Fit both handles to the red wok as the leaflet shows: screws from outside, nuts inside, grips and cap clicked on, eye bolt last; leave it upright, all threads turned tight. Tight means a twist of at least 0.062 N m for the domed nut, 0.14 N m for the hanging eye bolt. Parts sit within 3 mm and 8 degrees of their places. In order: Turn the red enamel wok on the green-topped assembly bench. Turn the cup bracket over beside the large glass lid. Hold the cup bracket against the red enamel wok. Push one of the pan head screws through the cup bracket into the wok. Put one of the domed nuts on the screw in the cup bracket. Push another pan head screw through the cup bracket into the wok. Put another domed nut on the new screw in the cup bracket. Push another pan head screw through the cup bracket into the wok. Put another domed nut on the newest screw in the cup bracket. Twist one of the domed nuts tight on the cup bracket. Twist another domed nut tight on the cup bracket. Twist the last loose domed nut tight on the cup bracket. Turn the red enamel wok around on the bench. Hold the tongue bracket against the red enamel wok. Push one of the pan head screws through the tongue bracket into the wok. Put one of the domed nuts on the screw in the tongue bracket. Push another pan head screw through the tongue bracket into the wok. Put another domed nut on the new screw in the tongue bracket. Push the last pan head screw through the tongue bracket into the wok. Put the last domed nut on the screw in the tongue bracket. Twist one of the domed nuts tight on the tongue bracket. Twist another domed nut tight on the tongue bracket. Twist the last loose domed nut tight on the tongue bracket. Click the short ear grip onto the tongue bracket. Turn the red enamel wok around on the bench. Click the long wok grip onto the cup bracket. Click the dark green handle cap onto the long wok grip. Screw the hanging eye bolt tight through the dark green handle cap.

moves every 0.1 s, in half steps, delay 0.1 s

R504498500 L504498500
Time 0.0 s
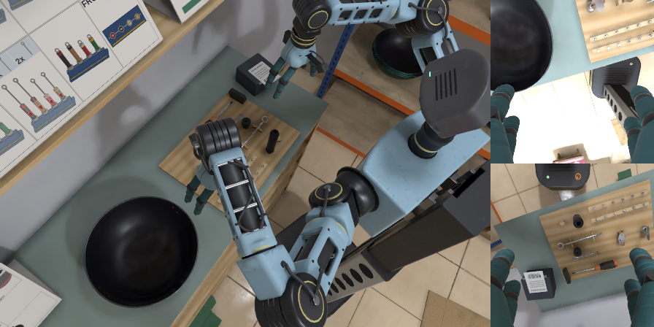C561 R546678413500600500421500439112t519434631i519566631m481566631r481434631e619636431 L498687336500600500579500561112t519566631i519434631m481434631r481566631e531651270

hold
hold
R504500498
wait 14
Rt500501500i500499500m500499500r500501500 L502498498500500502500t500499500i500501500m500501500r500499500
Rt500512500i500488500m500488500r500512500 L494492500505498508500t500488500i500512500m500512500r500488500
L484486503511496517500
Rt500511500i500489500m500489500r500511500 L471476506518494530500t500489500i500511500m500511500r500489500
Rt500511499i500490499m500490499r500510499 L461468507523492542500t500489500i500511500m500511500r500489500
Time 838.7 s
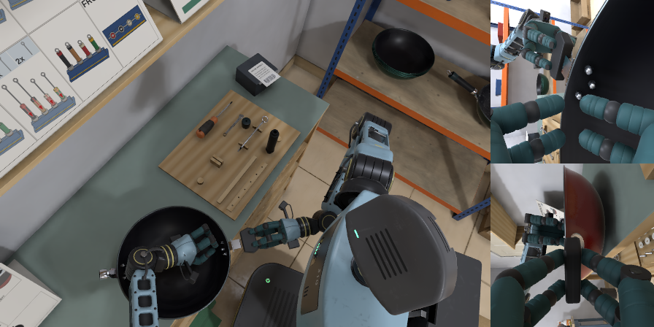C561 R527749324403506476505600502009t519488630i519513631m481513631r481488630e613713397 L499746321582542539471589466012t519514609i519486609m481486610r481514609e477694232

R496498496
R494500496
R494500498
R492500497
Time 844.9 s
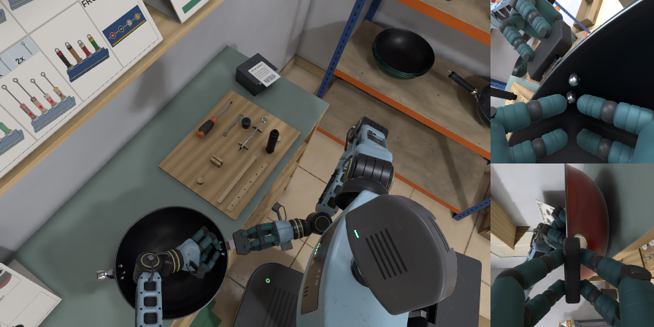C561 R521748322403506476505600502009t519488631i519512631m481513630r481488630e612716395 L501756320580545539492574433008t519512609i519488610m481488610r481512609e478695234

Lt500495500i500505500m500505500r500495500
Lt500499499i500502498m500502498r500498498
Lt500499498i500504497m500503497r500497497
Lt500497497i500506495m500505496r500495496
Li500506496
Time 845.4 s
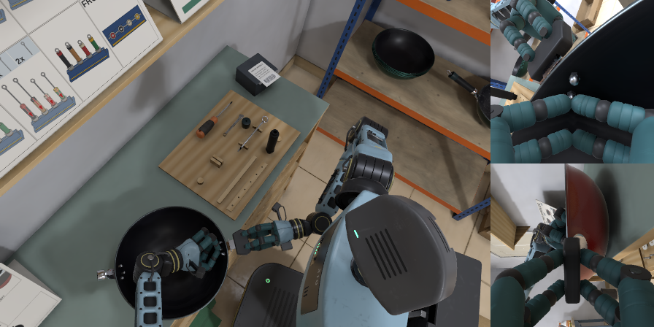C561 R521748322403506476505600502009t519487631i519512631m481512630r481488630e612716395 L501756320580545539492574433000t519507609i519492609m481494608r481507608e478695234

Lt500496498i500507496
Lm500505497r500495497
Lt500495497i500508495m500506496r500494496
R500498498 Li500509494
R496498498
R490498495 Lt500494496i500510493m500507495r500493495
R486498495
R484500495 Lt500493495i500511492m500508494r500492494
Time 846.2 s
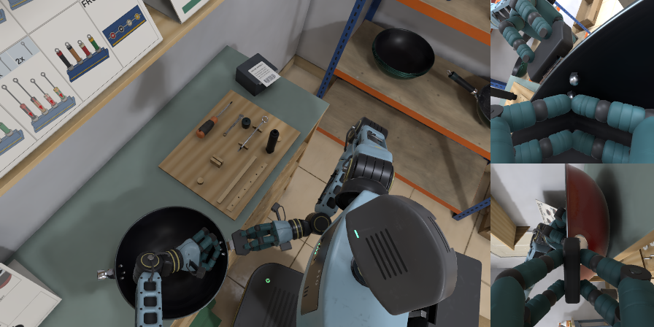C561 R520748322403506476505600502009t519487631i519512631m481512630r481488630e612717395 L501756320580545539492574433000t519507609i519492610m481495608r481506608e478695234

R484500495
R484500495 Li500512491m500509493r500491493
R486498495
R482498495t500529484i500455459r500543463 Lt500492494i500513490m500510492r500490492
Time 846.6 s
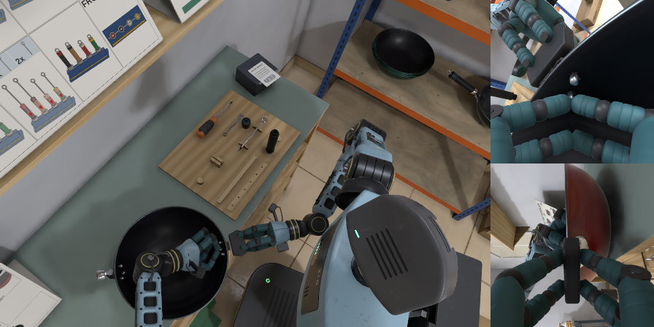C561 R518748321403505476505600502009t519487631i519512630m481512630r481488630e611718394 L501756320580545539492574433000t519507609i519492610m481495608r481505608e478695234

R482498495
R480498494 Li500514489m500511491r500489491
R482498495 Lt500491493i500515488m500512490r500488490
R482498495
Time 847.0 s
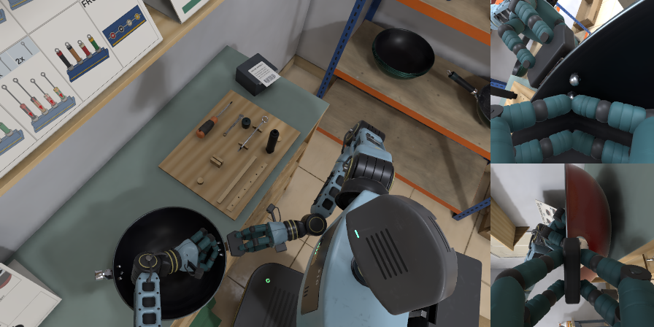C561 R517748321403505476505600501009t519487631i519512630m481512630r481488630e610719394 L500756320580545539492574433000t519507609i519492609m481495608r481505608e478695234

Rt500533478i500456462m500456463r500543464
Lt500489493i500516488m500513489r500487489
hold
Lt500488492i500517487m500514488r500486488
hold
Lt500488491i500517485m500515487r500485487
hold
Li500518484m500516486r500484486
R490500497 Lt500487490i500519483m500516485r500484485
R496500498
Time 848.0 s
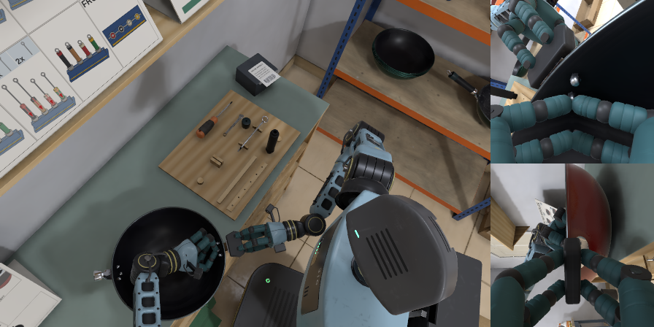C561 R516748321403505476505600502008t519488630i519513631m481513630r481488630e610720394 L500756320580545539492574433000t519507608i519492609m481495608r481505608e478696234

R500500500
R506498500
R510498501
R512498503
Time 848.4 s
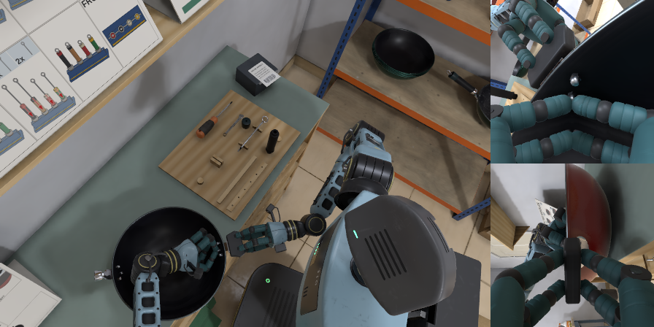C561 R517748321403505476505600502008t519488630i519513631m481513630r481488630e610719394 L500756320581544539492574433000t519507608i519492609m481495608r481505608e478696234

R512498503
R510498503 L506500500
R510500501
hold
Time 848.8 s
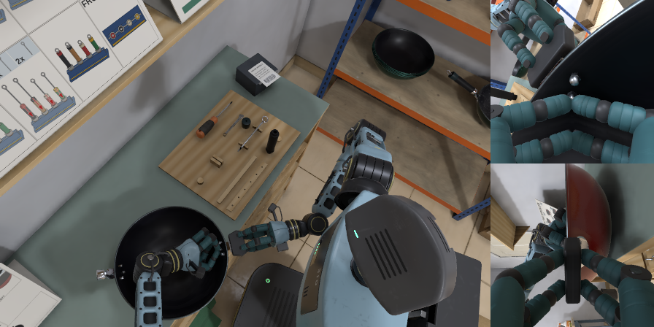C561 R518748321403505476505600502008t519488630i519513631m481513630r481488630e611718394 L501756320580545539492574433000t519507609i519492609m481495608r481505608e478695234

R508500501
hold
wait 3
Rt500528483i500459469m500460470r500538471 Lt500489491i500517485m500514488r500486488
Rt500513494i500480490m500481490r500519491 Lt500495496i500508494m500506495r500494495
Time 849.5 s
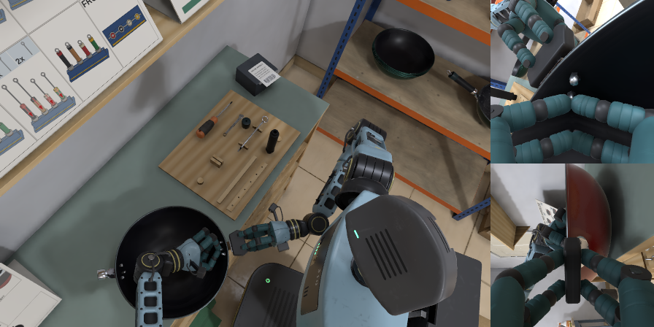C561 R519748322403505476505600502008t519488630i519513631m481513630r481488630e611718395 L501756320580545539492574433000t519506609i519492610m481495608r481505608e478695234

Rt500499500i500501500m500501500r500499500 Lt500501500i500499500m500499500r500501500
Rt500497500i500503500m500503500r500497500 Lt500503500i500497500m500497500r500503500
Rt500495500i500504500m500504500r500495500 Lt500506500i500495500m500496500r500504500
R504498498t500488500i500511499m500511500r500488500 Lt500514500i500486500m500487500r500513500
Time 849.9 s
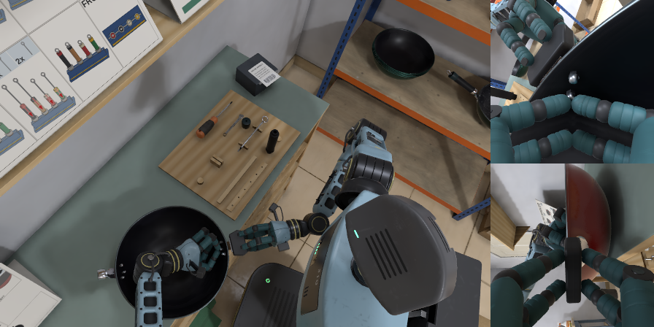C561 R519748322403505476505600502015t519485630i519516631m481516631r481485630e611718395 L501756320580545539492574433001t519508609i519490610m481493609r481507609e478695234

Ri500511500m500511500 Lt500514500m500485500r500515500
Ri500508500m500508500r500492501 Li500490499
Ri500503500m500503500 Lm500493500r500507500
Li500496500
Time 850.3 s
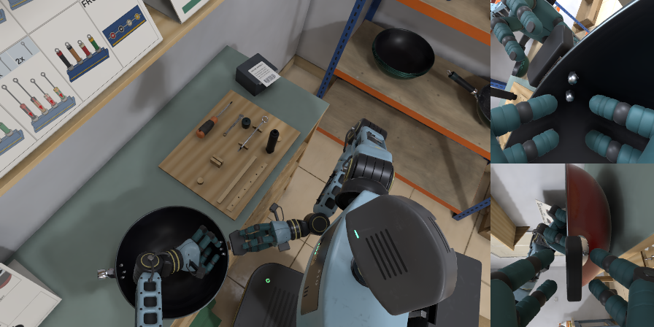C561 R519748322403506476505600502035t519474631i519526631m481526631r481475631e611718395 L501756320580545539492574433027t519522609i519479609m481479609r481521609e478695234

Li500497500
Li500497500
Li500497501
Li500499501
Li500501500
Li500501500
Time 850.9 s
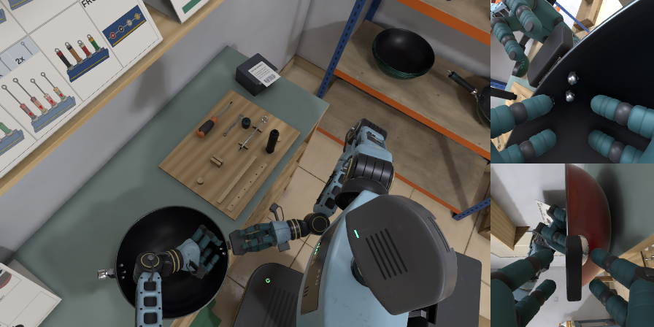C561 R519748322403506476505600502036t519474631i519526631m481526631r481474631e611718395 L501756320580545539492574433031t519523609i519475609m481477609r481523609e478695234

hold
R508500501 Li500502500
R518498501
R534494505
R546486508 Li500502500
R547466512504500504500 Li500503500
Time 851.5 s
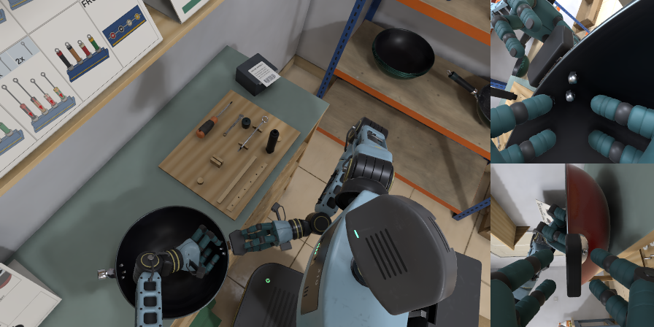C561 R522748322403506476505600502036t519474631i519526631m481526631r481474631e612716395 L501756320580545539492574433031t519523609i519476609m481477609r481523609e478695234

R543446512509498511500
R523436512520494526500
R501436510533490541500
R481442509544490556500 Li500503499
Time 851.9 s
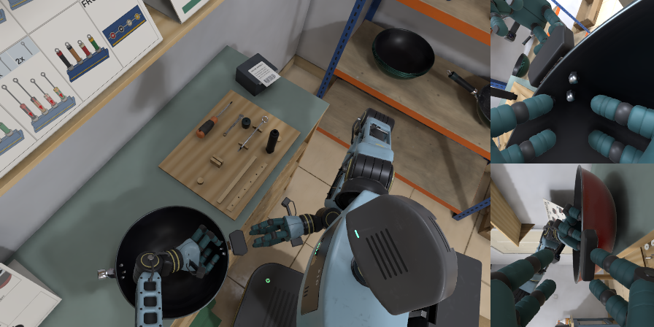C561 R528741324403502475501600506036t519474631i519526631m481526631r481474631e614708399 L501756320580545540492574433030t519523609i519476610m481477609r481523609e478695234

R471446508551490562500
R467448507553492566500
R467450507553494568500t500500501
R470452504551494568500
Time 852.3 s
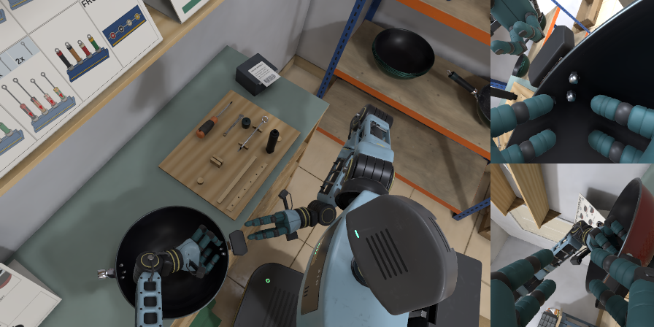C561 R525731326408480468470590530036t519474631i519526631m481526631r481474631e612708401 L501756320580545539492574433030t519523609i519476609m481477609r481523609e478695234

R472454500551494566500 Li500503499
R472456496549494566500
R474458496549494566500
R474458496547494568500
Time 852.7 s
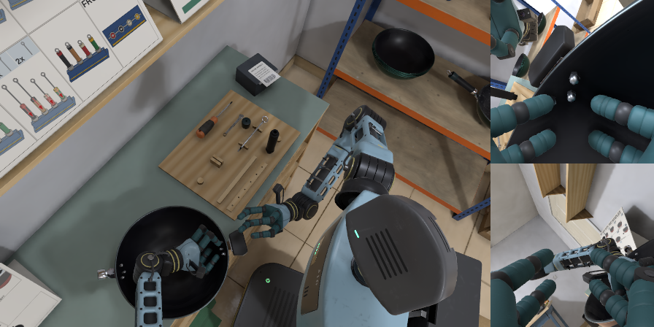C561 R520723326421458456439561550036t519474631i519526631m481526631r481474631e608710401 L501756320580545539492574433030t519523609i519477609m481477609r481523609e478695234

R476460496546494570500
R476464494547494568500
R479470492547494568500
R481472492545494568500
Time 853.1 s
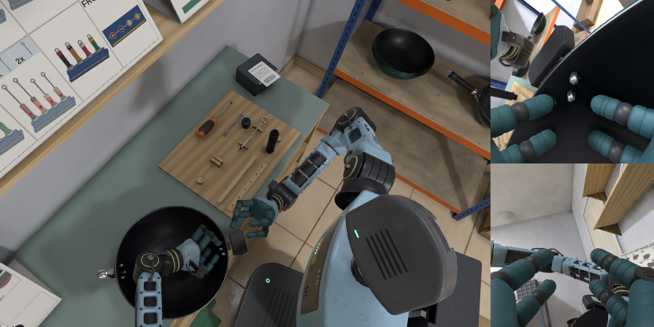C561 R517717325439445443423525558036t519474631i519526631m481526631r481474631e601713401 L501756320580545539492574433030t519523609i519477609m481477609r481523609e478695234

R481476492545492568500
R481476492543492568500
R481478492541492568500
R482484495541490568500 Li500504499
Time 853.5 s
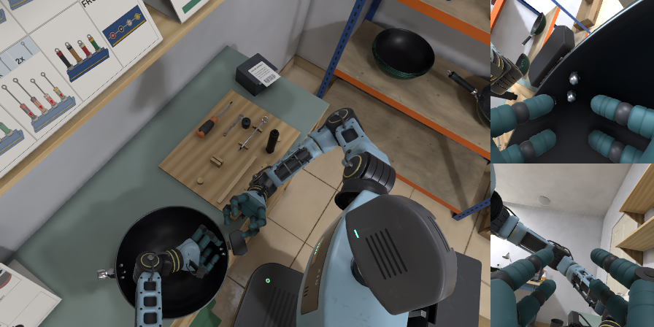C561 R513712324466443425420475555036t519474631i519526631m481526631r481474631e593715401 L501756320580545539492574433030t519523609i519477609m481477609r481523609e478695234

R482488499543490566500
R482492501543490566500
R482494503543488564500
R482496503541486564500e434482503
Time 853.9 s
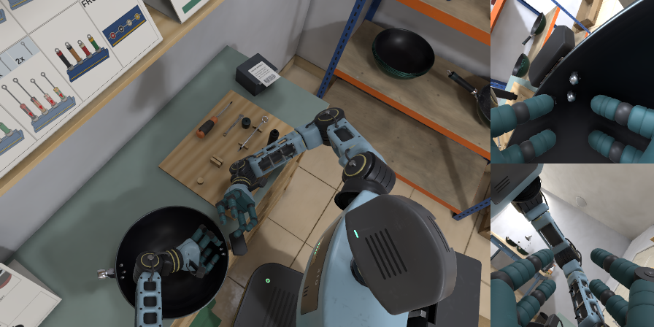C561 R511711323490454412435436541036t519474631i519526631m481526631r481474631e584715401 L501756320580545539492574433030t519523609i519477609m481477609r481523609e478695234

R482498505539484563500e434478501
R481500511539484563500 L496500498
R481504516541484562500 L490496495
R482506521541484560500 L482492495i500503498
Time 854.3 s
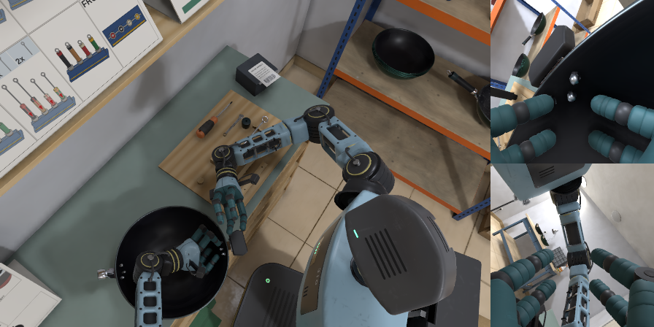C561 R508711324511474404460410520036t519474631i519526631m481526631r481474631e574712401 L501756320580545539492574433030t519523609i519477609m481477609r481523609e478695234

R484508523541482560500 L474486494498502502500i500499500
R484508525541480558500 L472482498493506507500
R486508527541480558500 L474480504487514513500i500497501
R487510535544480554500 L479478512480520522500
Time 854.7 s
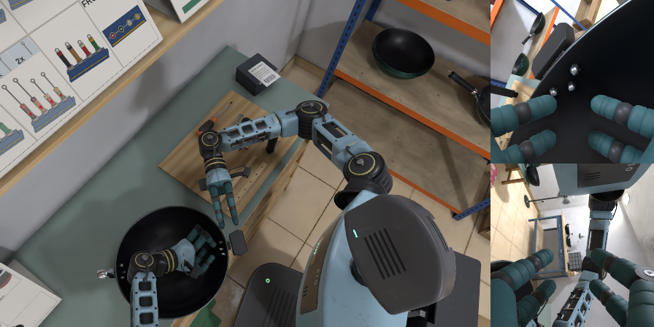C561 R506713327525502403492400496036t519474631i519526631m481526631r481474631e566707401 L497754320580546538490573432028t519523609i519479608m481477609r481523609e477694235

R490512545544480552500 L486476519474526528500
R494512552546480550500 L490476523469526536500
R496512554546478550500 L490476523469526540500
R499512558546478548500 L490476523468522544500
